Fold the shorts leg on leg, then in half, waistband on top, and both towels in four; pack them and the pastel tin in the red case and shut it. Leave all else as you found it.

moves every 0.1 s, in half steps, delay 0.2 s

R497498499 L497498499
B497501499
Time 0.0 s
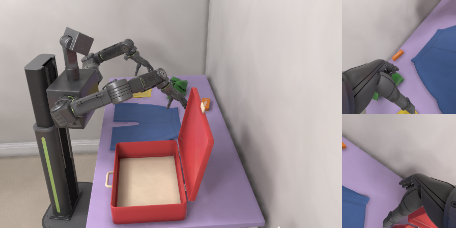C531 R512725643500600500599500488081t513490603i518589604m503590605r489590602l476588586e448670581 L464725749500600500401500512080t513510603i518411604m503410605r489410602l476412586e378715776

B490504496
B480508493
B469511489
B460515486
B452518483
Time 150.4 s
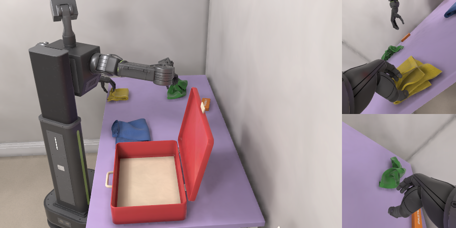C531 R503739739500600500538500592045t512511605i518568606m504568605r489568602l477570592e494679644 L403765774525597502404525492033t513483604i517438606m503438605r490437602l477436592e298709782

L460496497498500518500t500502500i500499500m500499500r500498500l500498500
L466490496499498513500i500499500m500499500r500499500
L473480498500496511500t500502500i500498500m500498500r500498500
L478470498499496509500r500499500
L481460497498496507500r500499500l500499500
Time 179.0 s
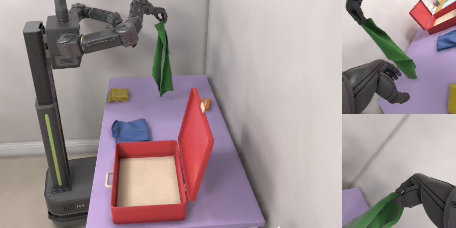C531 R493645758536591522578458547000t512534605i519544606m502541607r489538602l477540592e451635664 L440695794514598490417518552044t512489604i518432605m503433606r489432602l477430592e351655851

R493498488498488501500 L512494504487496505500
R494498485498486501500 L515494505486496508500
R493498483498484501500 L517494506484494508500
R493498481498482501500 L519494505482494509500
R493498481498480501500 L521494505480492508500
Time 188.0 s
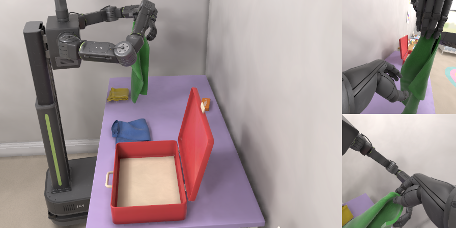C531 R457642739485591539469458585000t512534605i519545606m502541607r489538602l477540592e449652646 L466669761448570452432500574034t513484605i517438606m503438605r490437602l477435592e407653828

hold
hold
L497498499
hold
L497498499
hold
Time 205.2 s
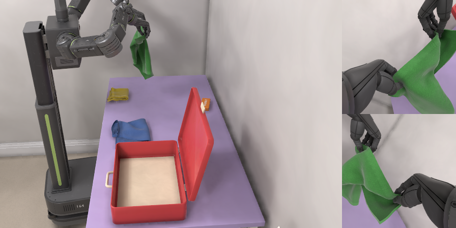C531 R469653716518598511584478549000t512535605i519544606m502542607r489538602l477540592e434632625 L462655757519598497403520512000t510462602i518451606m502454605r490460603l477459592e384601820

L498496501
hold
hold
hold
hold
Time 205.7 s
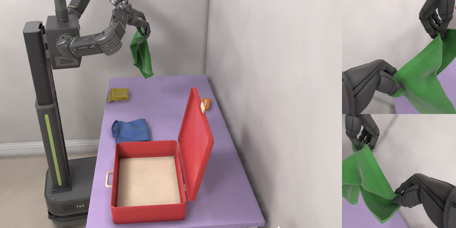C531 R469654716519598510586479546000t512535605i519544606m502542607r489538602l477540592e434631626 L462654757521598498403521510000t510462602i518451606m502454605r490460603l477459592e384600819

hold
R524520506503500490500e500500500 L525518503499500492500
R551522514509498479500e503508501 L552520505498500479500
R572450519521498460500e497498499 L575450509495500455500
R571390515527498448500e492488497 L571390511494500442500
R519484503512500476500 L519484503496500474500
R467608494494500511500 L466608496501500513500e536532509
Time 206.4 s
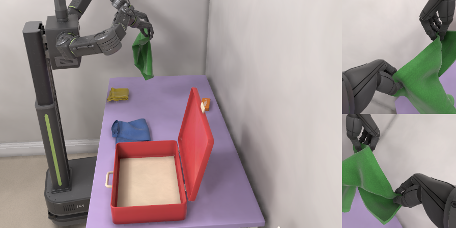C531 R478652718531594516582465545000t512535605i519544606m502542607r489538602l477540592e434630626 L471652757534594497407535509000t510462602i518451606m502454605r490460603l477459592e387602819

R481550497498500505500 L480550499500500506500e516516507
R523420504510500483500 L522420506498500479500e483488500
R510460503503500492500 L510460503498500490500e489492500
R471580497490500517500 L471580497501500519500e523518497
R491536499494500507500 L491538499501500508500e514510499
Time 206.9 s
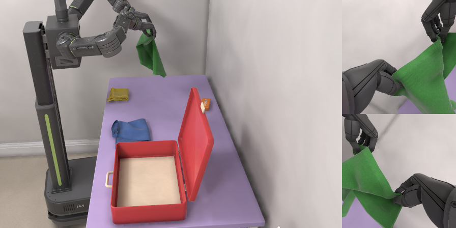C531 R481649719539590521579456543000t512535605i519544606m502542607r489538602l477540592e434631625 L474649758544590496411544508000t510461602i518450607m502454605r490460603l477459592e387603820

R541414505509500484500 L540416510499500481500e492490497
R536458505503500492500 L535458508499500492500e502496495
R496594500488500520500 L496592501503500523500e538524493
R487614499 L487612499e539524491
R510532503493500516500 L510532503502500516500e517502489
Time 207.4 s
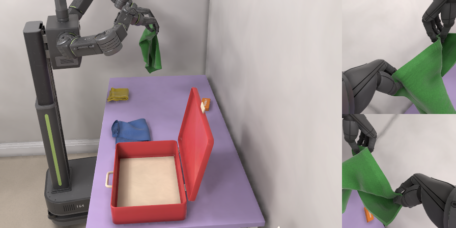C531 R483650719538590520579457543000t512535605i519544606m502542607r489538602l477540592e435633626 L476650758543590496410543509000t510461602i518450607m502454605r490460603l477459592e390604820

R519466503499500503500 L519466503e496488491
R510460503 L510460503499500498500e493488494
R498478501501500497500 L498478501
hold
hold
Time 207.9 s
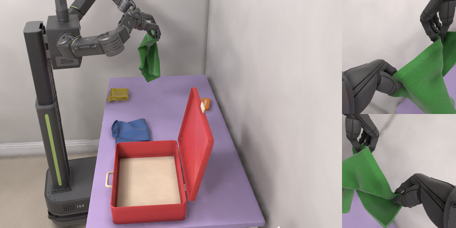C531 R484657719530594515583467545000t512535605i519544606m502542607r489538602l477540592e436632628 L476657758533594497406534509000t510462602i518450607m502454605r490460603l477459592e392604818

hold
hold
hold
hold
hold
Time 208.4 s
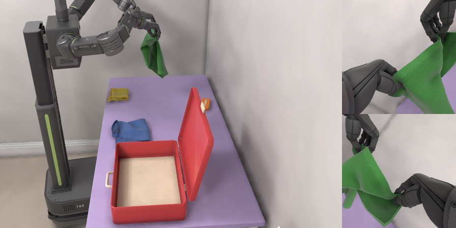C531 R484656719530594516583466545000t512535605i519544606m502542607r489538602l477539592e436632627 L477657759534594497406534509000t510462602i518450607m502454605r490460603l477459592e392604818

R496498501 L496498501
hold
hold
L496498501
hold
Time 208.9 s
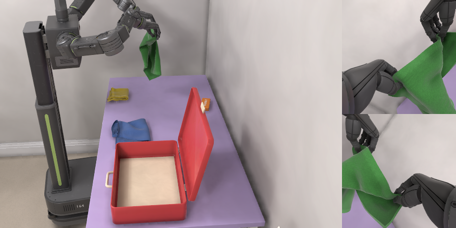C531 R484656719530594516583466545000t512535605i519544606m502542607r489538602l477540592e436632628 L477657759534594497406534509000t510462602i518450607m502454605r490460603l477459592e392604818

hold
hold
hold
hold
hold
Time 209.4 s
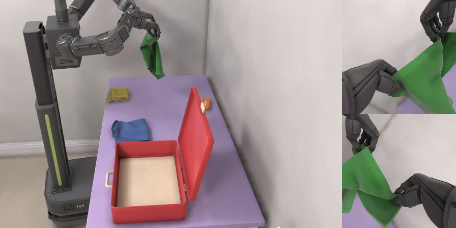C531 R484656719530594516583466545000t512535605i519544606m502542607r489538602l477539592e436632628 L476657759534594497406534509000t510462602i518450607m502454605r490460603l477459592e391604818

hold
hold
hold
hold
hold
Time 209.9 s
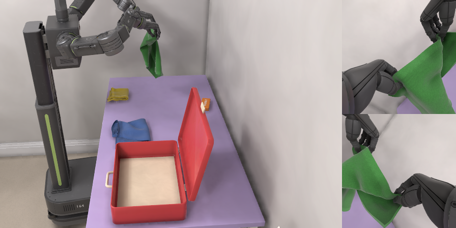C531 R484656719530594516583466545000t512535605i519544606m502542607r489538602l477540592e436632628 L476657759534594497406534509000t510462602i518450607m502454605r490460603l477459592e391604818

hold
hold
hold
hold
hold
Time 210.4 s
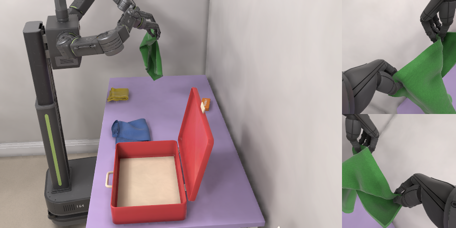C531 R484656719530594516583466545000t512535605i519544606m502542607r489538602l477539592e436632628 L476657759534594497406534509000t510462602i518450607m502454605r490460603l477459592e391604818

hold
hold
hold
hold
hold
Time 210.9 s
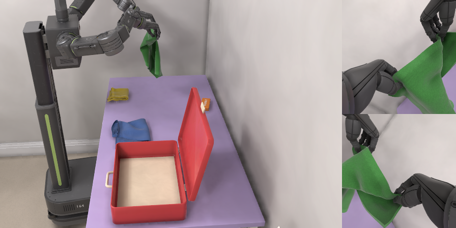C531 R484656719530594516583466545000t512535605i519544606m502542607r489538602l477540592e436632628 L476657759534594497406534509000t510462602i518450607m502454605r490460603l477459592e391604818

hold
hold
hold
hold
hold
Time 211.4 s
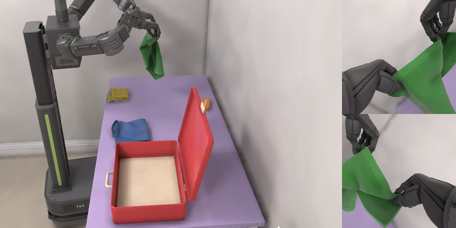C531 R484656719530594516583466545000t512535605i519544606m502542607r489538602l477540592e436632628 L476657759534594497406534509000t510462602i518450607m502454605r490460603l477459592e391604818

hold
hold
hold
hold
hold
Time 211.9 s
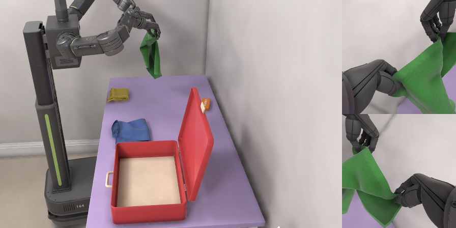C531 R484656719530594516583466545000t512535605i519544606m502542607r489538602l477540592e436632628 L476657759534594497406534509000t510462602i518450607m502454605r490460603l477459592e391604818

hold
hold
hold
hold
hold
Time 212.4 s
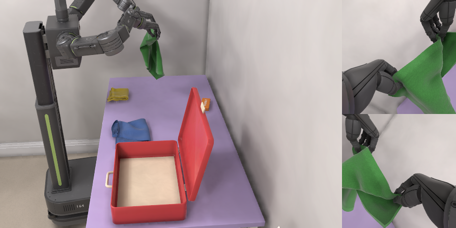C531 R484656719530594516583466545000t512535605i519544606m502542607r489538602l477540592e436632628 L476657759534594497406534509000t510462602i518450607m502454605r490460603l477459592e391604818

hold
hold
hold
hold
hold
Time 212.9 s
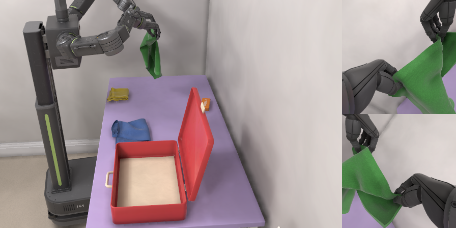C531 R484656719530594516583466545000t512535605i519544606m502542607r489538602l477539592e436632628 L476657759534594497406534509000t510462602i518450607m502454605r490460603l477459592e391604818

hold
hold
hold
hold
hold
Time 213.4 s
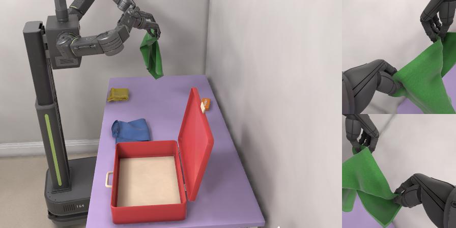C531 R484656719530594516583466545000t512535605i519544606m502542607r489538602l477540592e436632628 L476657759534594497406534509000t510462602i518450607m502454605r490460603l477459592e391604818

hold
hold
hold
hold
hold
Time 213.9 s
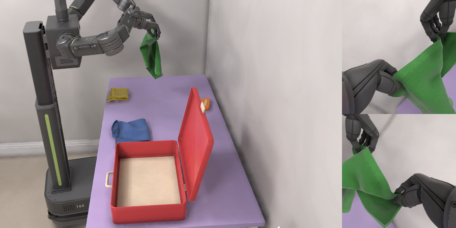C531 R484656719530594516583466545000t512535605i519544606m502542607r489538602l477539592e436632628 L476657759534594497406534509000t510462602i518450607m502454605r490460603l477459592e391604818

hold
hold
hold
hold
hold
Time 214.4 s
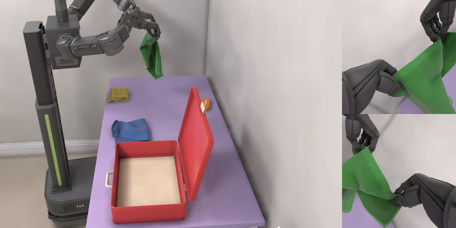C531 R484656719530594516583466545000t512535605i519544606m502542607r489538602l477540592e436632628 L476657759534594497406534509000t510462602i518450607m502454605r490460603l477459592e391604818

L498498501
R498498501500506500500 L504500499500502500500
R497496503499512503500 L512504497500504500500
R498494505500520504500 L519508495501506502500
R498492507500526504500e510470530 L528510493501506502500
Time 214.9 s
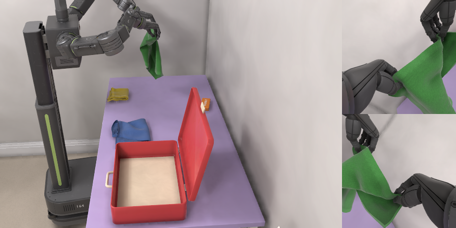C531 R484656719530594516583466544000t512535605i519544606m502542607r489538602l477539592e437632628 L477657759534594497406534509000t510462602i518450607m502454605r490460603l477459592e392604818

R498490507500532504500e507456538 L535512490501508502500
R498488507500536506500e502444544 L539514489501510502500
R499486509498540507500e501438551 L544518487501512502500
R499486509499542509500e499434558 L547518488501512504500
R500486511499546509500e496430566 L551520486501512504500
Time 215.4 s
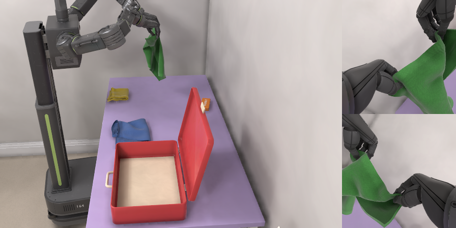C531 R484655720529595510592470526000t512535605i519544606m502542607r489538602l477539592e438624636 L484659757532595495406532515000t510462602i518450607m502454605r490460603l477459592e397607815

R500486511499546509500e486420572 L552520486501512504500
R500486511499548509500e474414577 L554520485499512503500
R501484508499546509500e465414580 L552518486499512503500
R500484506498544507500e463422581 L549518487501512502500
R500484506498542507500e464434579 L545516489501512502500
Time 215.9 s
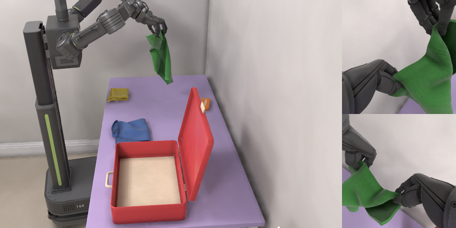C531 R484653722524597501597476496000t512535605i519545606m502542607r489538602l477539592e434608650 L495664754528596494407529523000t510462602i518450607m502454605r490460603l477459592e406611810

R498486507498538507500e469446575 L541516488501510502500
R500488506500534506500e471458567 L537514490501510502500
R500490504500528504500e476468559 L530510490501508502500
R500492504499522503500e482478548 L525508492500506500500r500501500
R497494503499514503500e489488532
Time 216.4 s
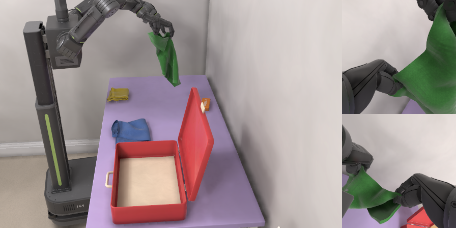C531 R485650724518598495594481470000t512535605i519545606m502542607r489538602l477539592e427596663 L504668752525596492408526530000t510462602i518450607m502454605r490460603l477459592e412617806

hold
hold
hold
L497498499
hold
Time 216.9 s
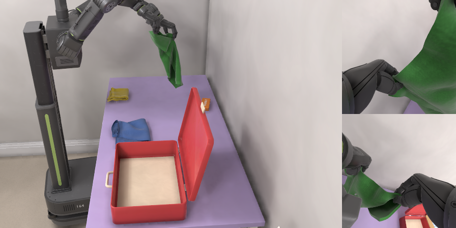C531 R485650724516598493591483463000t512535605i519545606m502542607r489538602l477539592e426595667 L507669751525596492409526532000t510462602i518450607m502454605r490461603l477459592e414618805

hold
hold
L497498499
R499500498
L499498496
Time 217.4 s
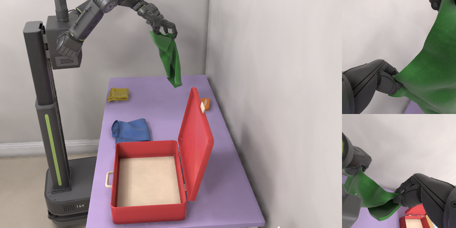C531 R485650724516598493591483463000t512535605i519545606m502542607r489538602l477539592e426595667 L507669751525596492409526532000t510462602i518450607m502454605r490461603l477459592e414618805

hold
hold
hold
hold
hold
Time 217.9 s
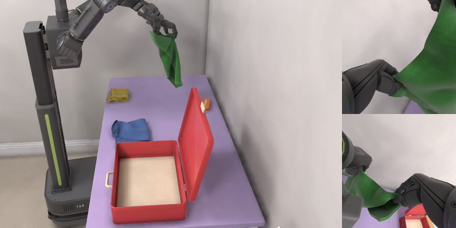C531 R485650724516598493591483463000t512535605i519545606m502542607r489538602l477539592e426595667 L507669750525596491409526532000t510462602i518450607m502454605r490461603l477459592e414619805

hold
hold
hold
hold
hold
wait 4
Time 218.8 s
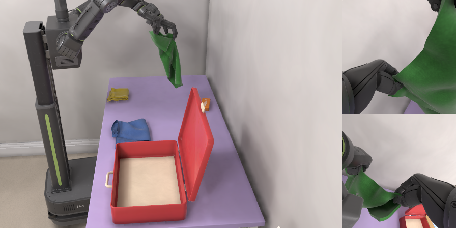C531 R485650724516598493591483463000t512535605i519545606m502542607r489538602l477539592e426595667 L507668750525596492409526532000t510462602i518450607m502454605r490461603l477459592e414618805

hold
R497500497502496499500 L490496502498498501500
R497502497501492497500e494494496 L484492504496496501500
R496504495501486497500e489490494 L477488507492494501500
R496506495499482498500 L471486507490492502500
R494508496499478498500 L467482509490490502500
R496510495500476496500e498502473 L463478510488488503500
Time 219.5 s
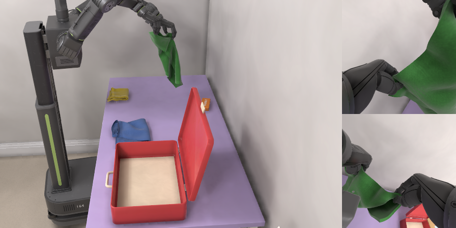C531 R485651724517598494593482468000t512535605i519545606m502542607r489538602l477539592e424593666 L504667751525596489408527529000t510462602i518450607m502454605r490461603l477459592e412617807

R497512493500472496500 L459478512486486503500
R497512493500468496500 L455476511486484503500e467472520
R497514493500466496500e511520451 L451474513484482504500
R494514491500466496500e514524449 L449472514484482504500
R496516491500464496500e520534443 L449472514484482502500
